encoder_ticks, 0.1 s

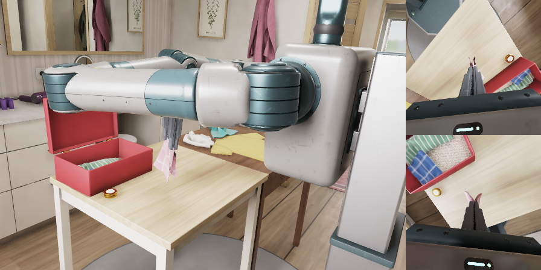R joints 84 21 -80 106 -93 97 119, 547 -22 194, 0 4 -100, -56 -83 -3, 2. L joints 85 22 -83 125 81 -96 67, 474 28 190, 13 -4 -99, 56 83 4, 3. Torso joints 719. Base. Camera -161 769 534, 55 -78 -30, -80 -59 7
3004,2286,1138,3256,989,3149,3396,2,3016,2298,1103,3469,2973,953,2814,3,719,0,0,2048

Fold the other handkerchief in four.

3021,2294,1154,3234,984,3151,3501,0,3041,2315,1112,3421,2982,964,2618,0,719,0,0,2048
